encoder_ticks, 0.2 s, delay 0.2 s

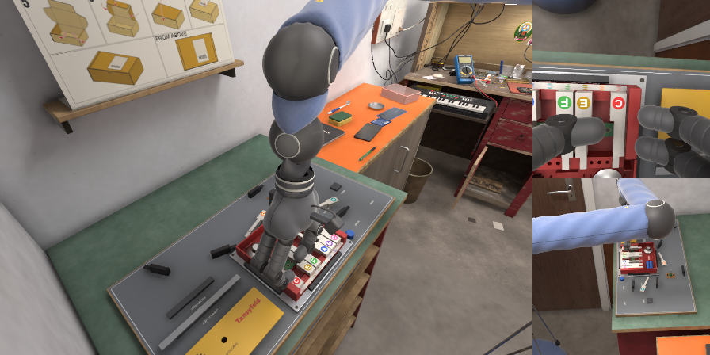R joints 94 26 -104 108 -71 1 108, 689 -4 80, -1 12 -99, 44 89 10, 27, tips 0 -26 159, 15 24 161, -15 24 161. Torso joints 703. Camera 629 293 524, 25 -75 -60, -96 -29 -4
3113,2347,868,3280,1243,2055,3275,27,0,-26,159,15,24,161,-15,24,161,703

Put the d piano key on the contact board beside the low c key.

3143,2364,840,3268,1262,2062,3351,79,0,-52,176,15,50,178,-15,50,178,708
